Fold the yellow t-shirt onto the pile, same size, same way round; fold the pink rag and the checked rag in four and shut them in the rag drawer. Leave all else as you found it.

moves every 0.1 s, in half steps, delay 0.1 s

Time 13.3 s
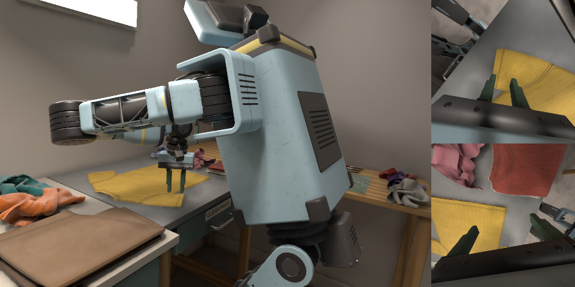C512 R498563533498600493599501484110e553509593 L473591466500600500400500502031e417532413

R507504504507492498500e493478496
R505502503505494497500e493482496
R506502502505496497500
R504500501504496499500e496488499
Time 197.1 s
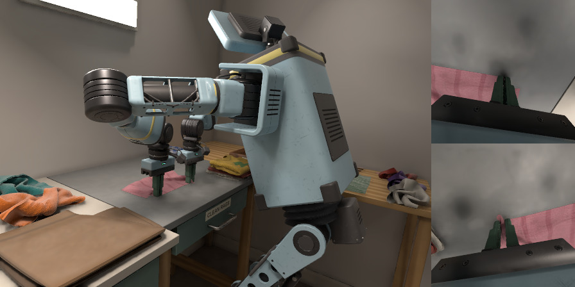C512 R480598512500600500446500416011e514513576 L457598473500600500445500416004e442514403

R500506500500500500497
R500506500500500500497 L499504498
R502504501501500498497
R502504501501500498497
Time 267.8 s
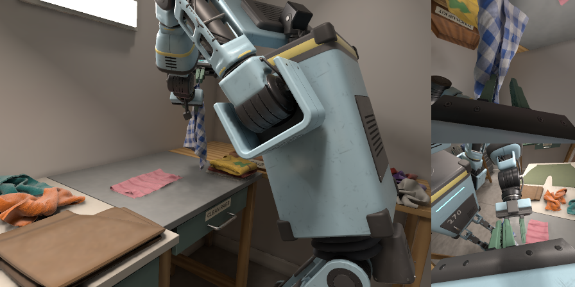C512 R484499517500553415400500500003e556499570 L479526522511544589401500512030e474450417

hold
hold
hold
hold
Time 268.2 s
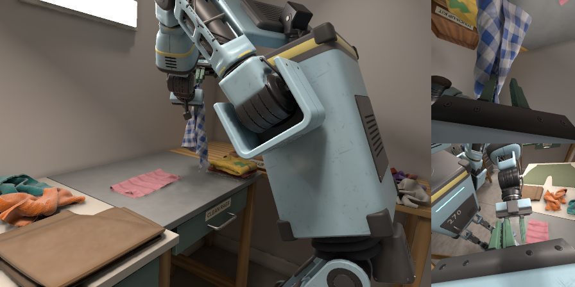C512 R484499517500553415400500500003e556499570 L479526522511544589401500512030e474450417

hold
hold
hold
hold
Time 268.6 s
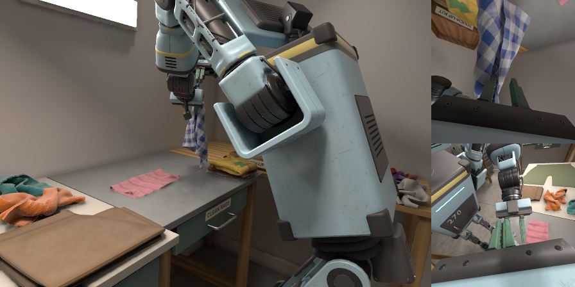C512 R484499517500553415400500500003e556499570 L479526522511544589401500512030e474450417

hold
hold
L498508499500498500500e499502504
L499516498500496500500e500504508
L499522496502494501500e497506512
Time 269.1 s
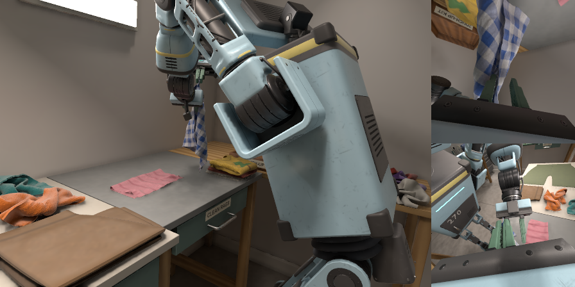C512 R484499517500553415400499500003e556499570 L479527522510544589401500511030e474450417

L497524495502492501500e493510511
L497526495502492501500e493512512
L498530493502490501500e492514514
L498532493502490501500e490516516
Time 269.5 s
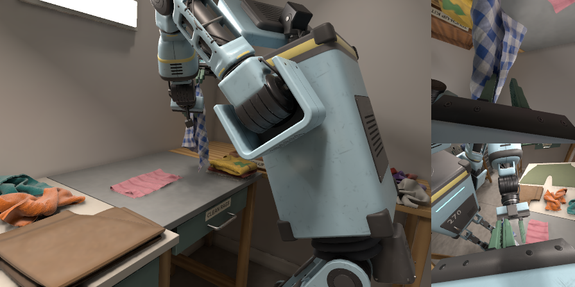C512 R484499517500553415400500500003e556499570 L478533520505542590400500506030e473452419

L500536492502490501500e487520519
L500536494502488501500e488522522
L500538494502488501500e488524522
L500538492502490499500e486526521
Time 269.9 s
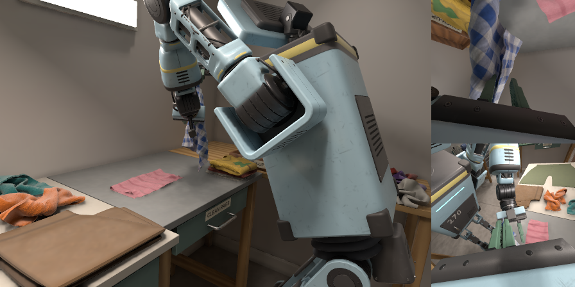C512 R484499517500553415400500500003e556499570 L478540519497541591400499497030e470456423

L500536492502490499500e485526519
L502536492502492501500e484530521
L502538492502492501500e484532521
L502532494502492501500e487530519
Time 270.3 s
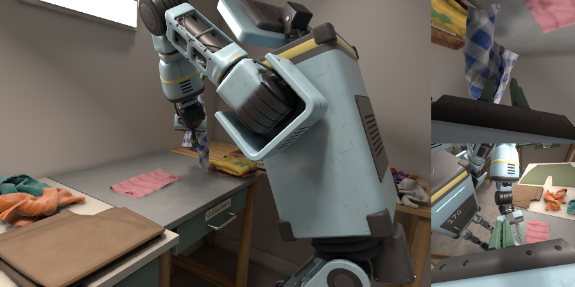C512 R484499517500553415400500500003e556499570 L478548517491540591400499490030e467462428

L502532494502494501500e487530517
L502528492502496501500e486530513
L502526492502496499500e487530511
L502520494502496499500e488524507
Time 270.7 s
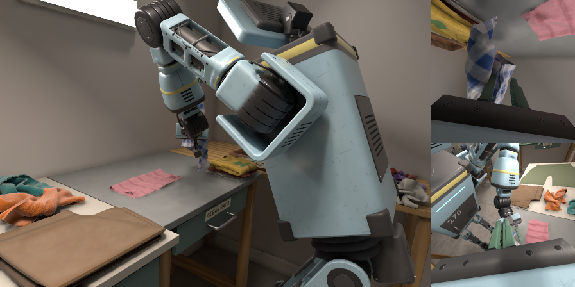C512 R484499517500553415400499500003e556499570 L479555516487538591401500486030e464468431

L502520494e488524505
L501510496500498500500e493514502
hold
L500500500
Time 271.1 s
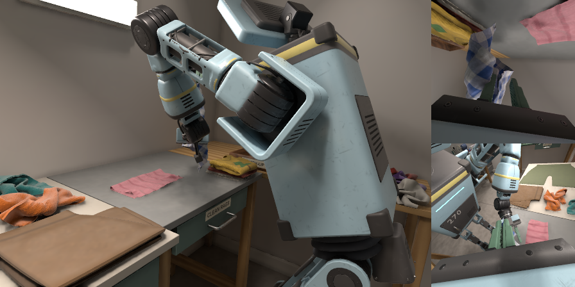C512 R484499517500553415400499500003e556499570 L479558515485538591401500484030e461473432

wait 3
L499504504
L500508506499502502500
L502510507498502501500
L503510505
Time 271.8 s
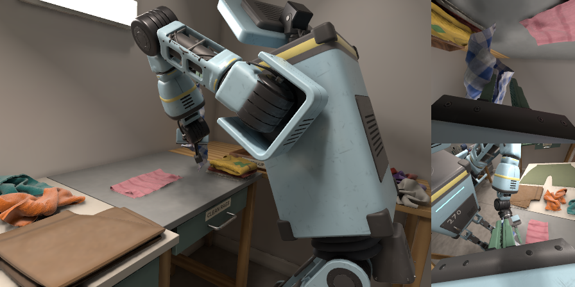C512 R484499517500553415400500500003e556499570 L479559515486538591401500485030e461473433

L501506502
hold
hold
hold
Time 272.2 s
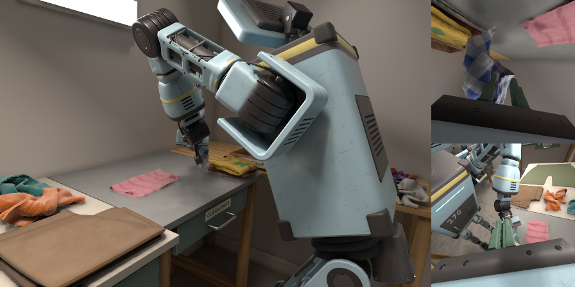C512 R484499517500553415400499500003e556499570 L479560516486539591401499485030e461474434

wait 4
L500500500498502499494
hold
L500500500500500500494
hold
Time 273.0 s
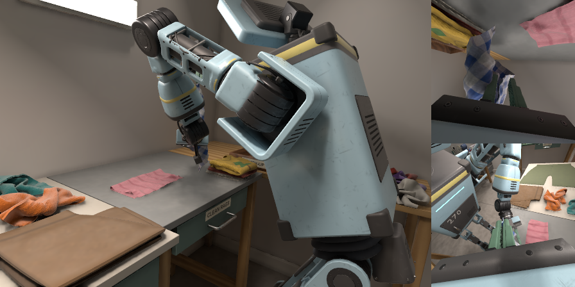C512 R484499517500553415400499500003e556499570 L479560516486539591401499486018e461474434

L502502501500500500494
L500500500
L500500500500500500496
hold
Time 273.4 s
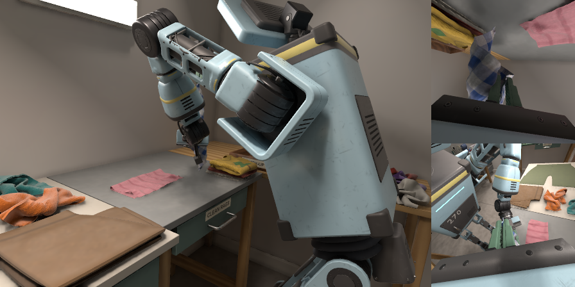C512 R484499517500553415400500500003e556499570 L479560516486539591401499485006e461474434

L500500500500500500497
hold
hold
hold
hold
L500500500500500500504
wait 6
R500500500501496502500 L497498495501508498500e483506477
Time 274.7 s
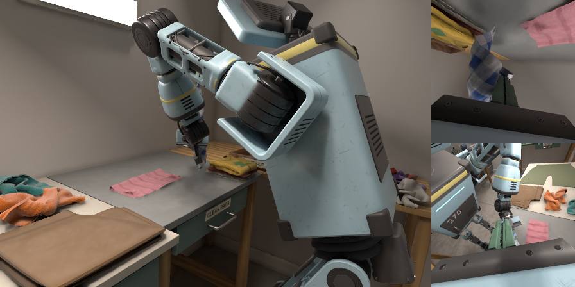C512 R484499517500553415400500500003e556499570 L479560516486539591401499485002e461474434

R500500500505492505500 L494496490501516498500e467512452
R501500498507488506500 L490494485501520498500e466514443
R501500498507488506500 L488494482500520500500e467516439
R502500501506486508500 L488492482500522500500e463522428
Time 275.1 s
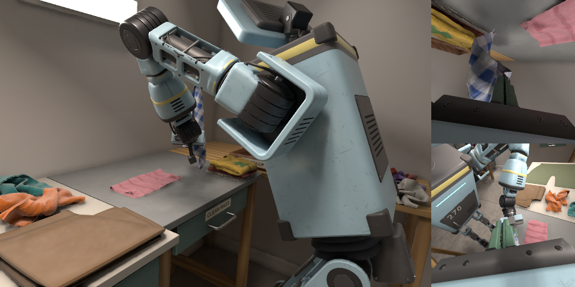C512 R484499517503556417400496494003e555498569 L478559514497539592400501497002e457476426

R502502501506484508500 L489492480500526500500e459538414
R504500501508484508500 L489488480500528500500e459552406
R504500501510482509500 L489486480500528500500e463566405
R505502503508482510500e488494491 L490488483500526500500e469580407
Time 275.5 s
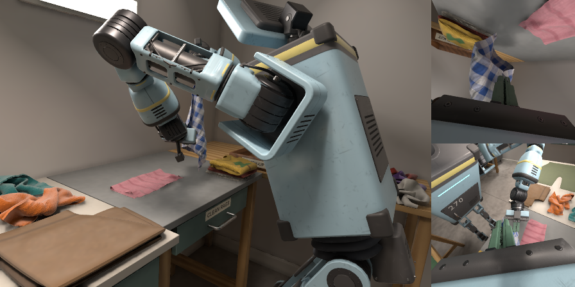C512 R485499517508560421402491482003e552497567 L475557510514539591401500516002e448483409

R507502506508482510500 L492488483501526498500e475602408
R507500506508484508500 L493486486498524499500e484616421
R505498505508484508500 L486490484495518505500e495610434
R503504505506486508500 L488494482493518504500e501588459
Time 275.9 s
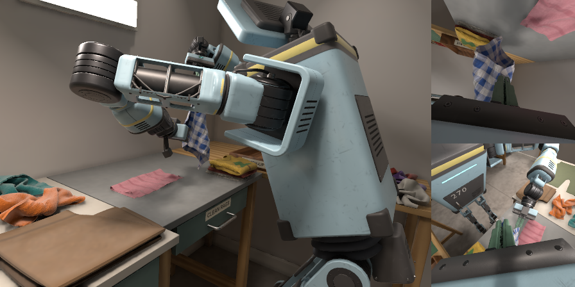C512 R486499518514566426406485469003e550494565 L474554507530540586406500533002e443503390

R507500506508482508500 L488484484488518505500e502546478
R508502508510478511500 L491482481484522506500e501514496
R514500504511478513500 L494476476481524509500
R521500499513476514500 L502476469480522511500
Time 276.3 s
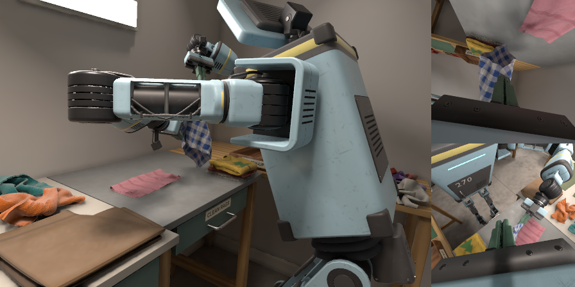C512 R487499520519571433413481455003e547493563 L471551502540550577411500546002e443515384

R526504495513474514500 L507476465480516511500
R529504493511474513500 L508476463480512511500
R531512492511476513500 L507482465480510513500
R533520492513474514500 L509490465480506513500
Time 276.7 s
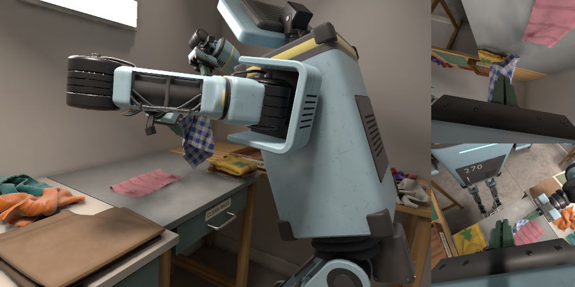C512 R493500519522579443425477438003e549492563 L472546495543564564417500556002e444508383

R531524494513474514500e519502513 L511494466480502513500
R531526494511474513500e524490513 L509494467480500513500e505456495
R531526492511474513500e524490513 L511492468480500513500
R531522492512474516500e522484510 L512488470481502516500
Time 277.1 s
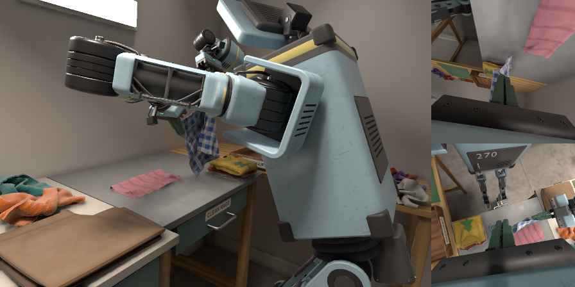C512 R500506517524586455441476423003e552492566 L474544487537576553418500557002e444500382

R531530494511474513500e522490512 L513498468480502513500
R529524493511476513500e524490513 L512490470480500513500
R529526493513476514500e518498511 L514490471480500513500
R529522493513476514500e516502510 L513486475482500514500
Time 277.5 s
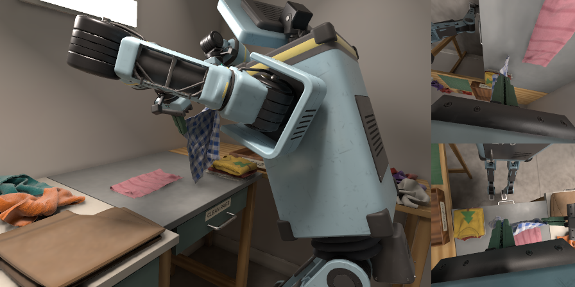C512 R506512516521592468459478411003e558489569 L477543480528587541418500557002e446492382

R529524493511476513500e518498511 L513488475482500514500
R526522495511476513500e525482507 L514488477482502512500e504478507
R526522495511476511500e523482506 L516488479482502512500e507472519
R526524495510478511500e517496507 L516488479482500512500
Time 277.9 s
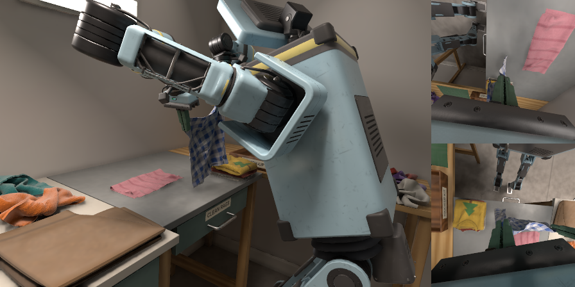C512 R512517515516596480478483404003e562487571 L480541475520594528418500557002e448485385

R524518494509478513500 L515480481484500512500
R524524494510480511500 L515490481483500510500
R522518496510480511500 L514486485485500510500
R520516495508482508500 L514488485487500509500
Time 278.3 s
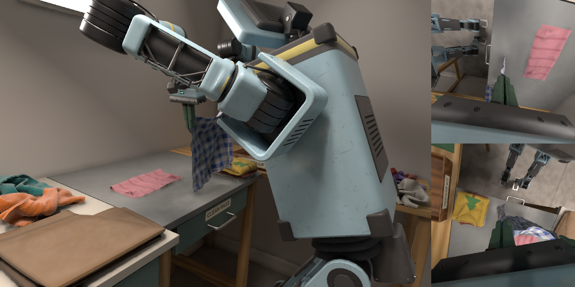C512 R518522513510599489495489401003e565487572 L483537471511598516418500557002e450478389

R520516495508484508500 L514488487487500509500
R518516496508484508500 L514488487487502509500
R518516496506484508500 L513488491488502507500
R515514498506486508500 L510490492490500506500
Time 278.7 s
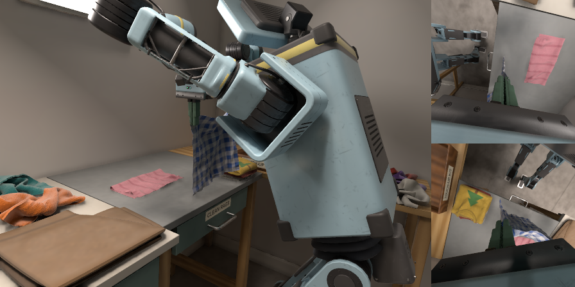C512 R522525513505600496508495400003e567488573 L486535468505600507418500558002e452473394

R513512497505488505500 L510490492490500506500
R511510497505490505500 L510492492492500506500
R509506498503494503500 L505496495495500505500
L502498499
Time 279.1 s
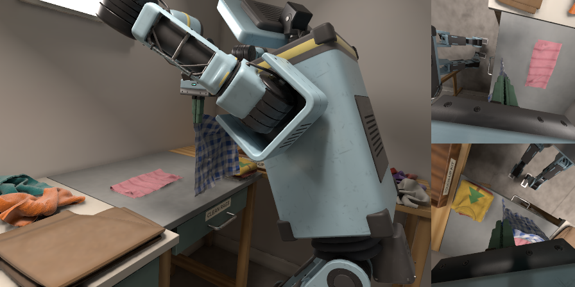C512 R525528512500600500516500401003e568489574 L488533467500600501418500557002e454469397

R500500500
hold
hold
hold
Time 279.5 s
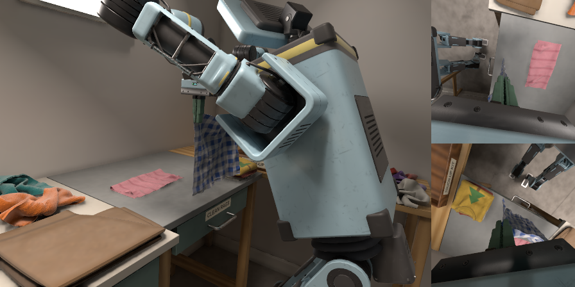C512 R525528512501600500517500401003e569489574 L488533467500600500418500557002e454469398

hold
hold
hold
hold
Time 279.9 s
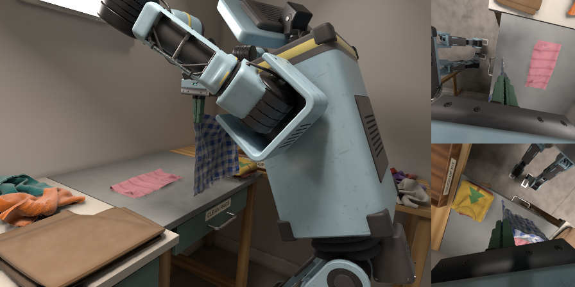C512 R525528512501600500517500401003e569489574 L488533467500600500418500557002e454469398

hold
hold
hold
hold
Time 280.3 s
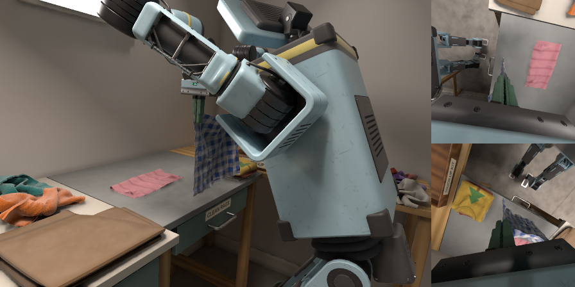C512 R525528512501600500517500401003e569489574 L488533467500600500418500557002e454469398

hold
hold
R493504504 L495504503
R488508507 L490508508e499500502
R484512512499498502500 L485512510e499502504
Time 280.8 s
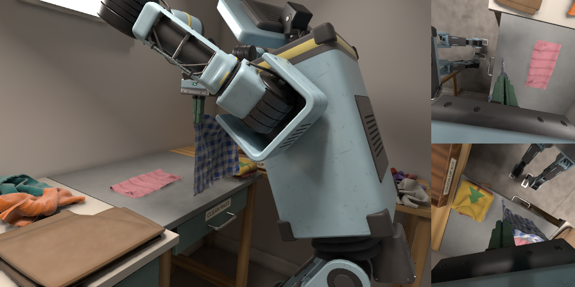C512 R524528512501600500517500401003e569489574 L488533467500600500418500557002e454469398

R482514514 L482514512
R479516515 L480516513
R477516515 L478516513
R477516517 L478518513
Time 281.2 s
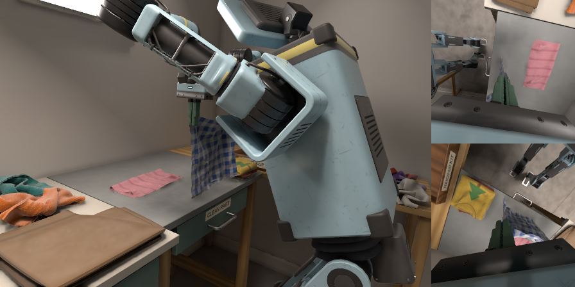C512 R520531515500600500517500402003e568492575 L484536469500600500418500557002e454470399

R474518518 L477520517
R474522520 L474522518
R472522519 L473524517
R470522521e494508498 L473524517e494512509
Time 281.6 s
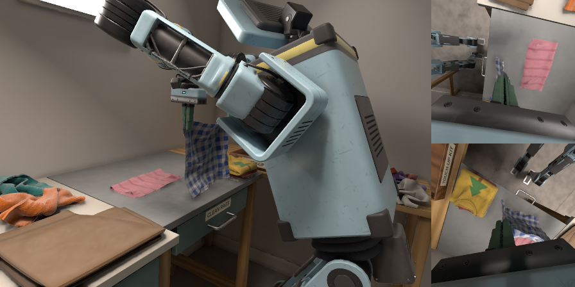C512 R515535519500600500517500402003e567495575 L479540473500600500418500557002e452474401

R470524521 L472524519e495510511
R469526523 L472524521e493514511
R469526523 L470526521e493518512
R467526524 L468526520e494516513
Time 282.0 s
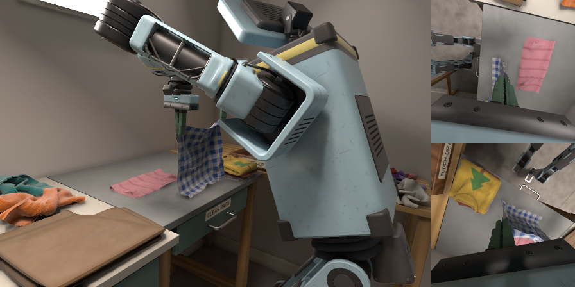C512 R508540523500600500517500402003e565498575 L473545477500600500418500557002e450477404

R467528524 L470528521e494518515
R467530524 L469530523e493522517
R466528526 L469528523e495518517
R469530525 L470530521e495520517
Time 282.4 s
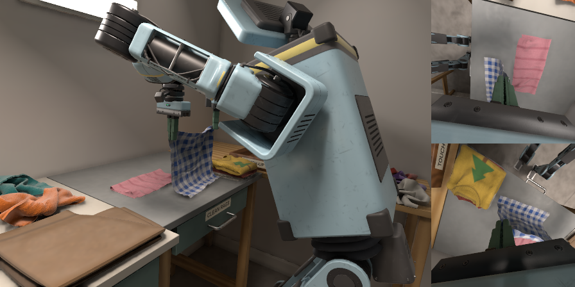C512 R501546529500600500517500402003e563501575 L466551481500600500418500557002e449481408

R469528523 L470528521e496516514
R469532523 L470534519
R469528523 L472530519
R470532521 L472532519
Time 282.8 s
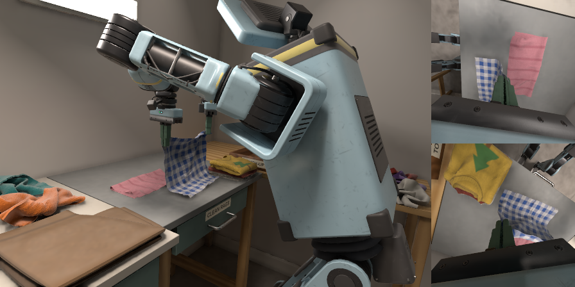C512 R494552534500600500517500402003e561505574 L459558486500600500418500557002e448485412

R470532519 L474530520
R472532519 L474530518
R474530520 L475530516
R474530518 L477530517
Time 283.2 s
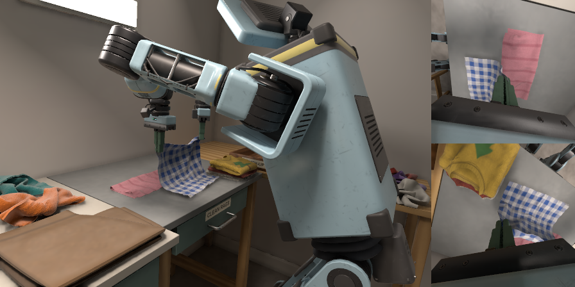C512 R488559538500600500517500402003e557509572 L453565490500600500418500557002e448490416

R474530518 L477530517
R477528517 L479528515e502512515
R477526515 L482526514
R480526513 L484524512
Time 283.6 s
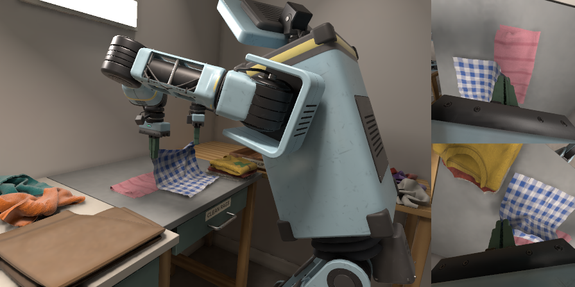C512 R482566542500600500517500402003e554512571 L448571493500600500418500557002e448495419

R484524514 L485526510
R484520512 L485520510
R485520510 L487520509
R487518509 L490516508
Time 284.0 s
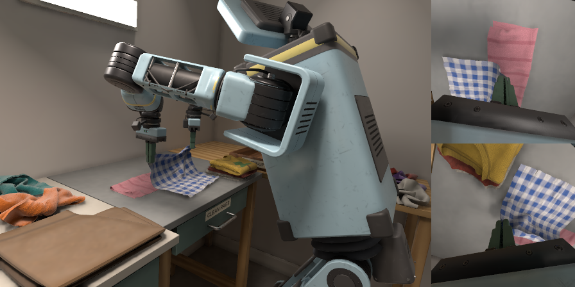C512 R478571545500600500517500402003e552515569 L445576496500600500418500557002e448498422

R490514508 L490514506
R495508503 L493508504
L498504501
hold
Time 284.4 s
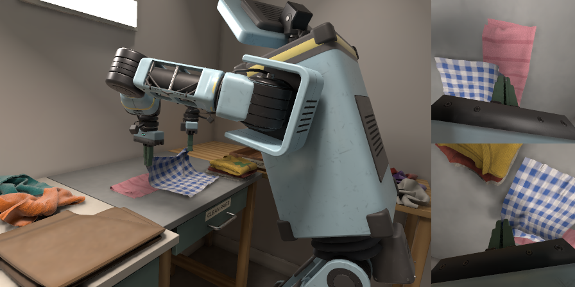C512 R476574546500600500517500402003e551516568 L443579497500600500418500557002e448501424

R500500500
hold
R500500500 L502498501
R505498497e501490502 L505494497
R510496494 L510490494
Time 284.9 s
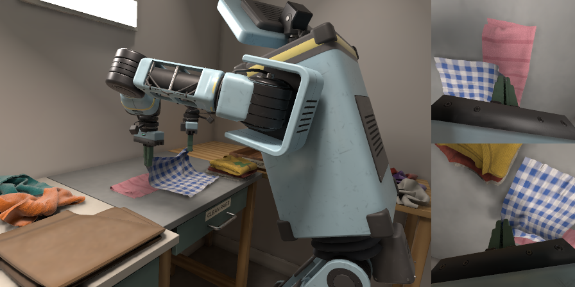C512 R476574546500600500517500402003e551516568 L443579497500600500418500557002e448501424

R512496493500498500500 L513488491
R515498492 L515488490500498500500
R515498492500498500500 L520488489
R517496490 L522488487501498498500e500482492
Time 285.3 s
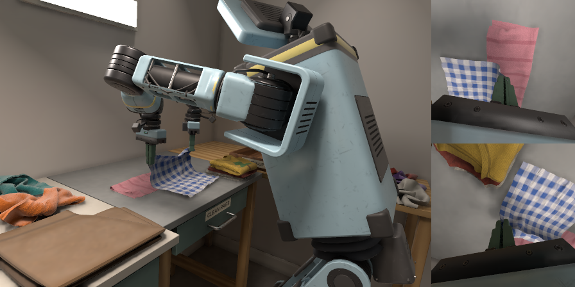C512 R478573545500600500518500402003e552515569 L446577495500600500418500557002e447499422

R520498489500498500500 L524488486e500480485
R522500487500496500500 L525488484500496500500
R524502486 L527490483
R523500485501498498500 L530492481499498502500
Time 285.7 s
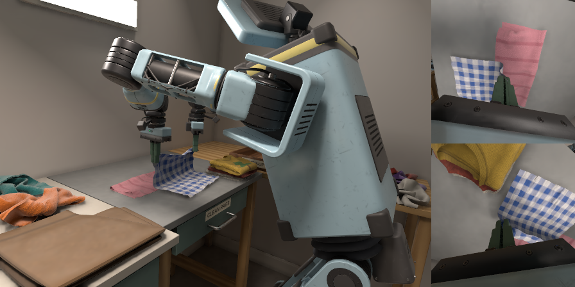C512 R482573542500600500520500402003e555515571 L451574492500600501417500555002e447495419

R523504485501496498500 L532496480503498505500
R525506484500496500500 L532496480506496508500
R527506484 L532498480510496511500
R527508484500496500500 L534502480510496515500
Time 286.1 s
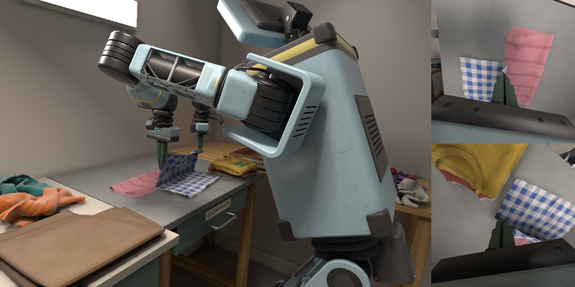C512 R488574539500600500522500402003e558515572 L457573488497600503415496553002e447492415

R527510484 L533506478514496518500e503476488
R525512484500496500500 L533510478517496521500
R524514486 L532512480519498524500
R524518486498496499500 L534516480519498524500
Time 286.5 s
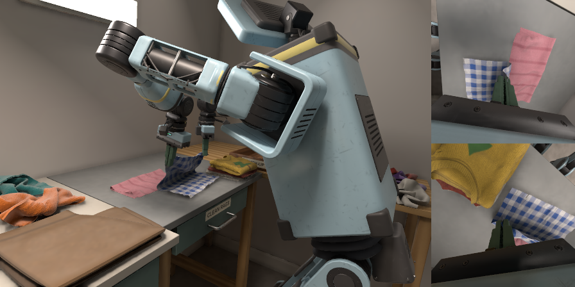C512 R493576536500600500524501403003e561516574 L465574484483598513416479549002e448488412

R523516485500496500500 L532516482519496524500
R523518485 L532518482519496524500e503510528
R522520487500498500500e507508504 L529520483517496523500e503518534
R522520489498496499500e509506505 L527524483515496521500e502530538
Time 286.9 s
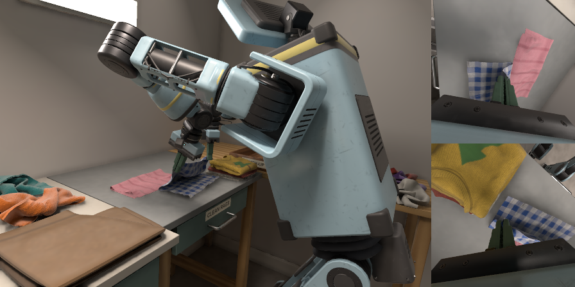C512 R498580533500600500526501404003e564518575 L472578479466590525420458543002e448489415

R519518491500496500500 L524524486516496517500e504538538
R517520490 L522526487513498514500
R515522492500498500500 L520524489511498511500
R515522492 L517526490510498511500
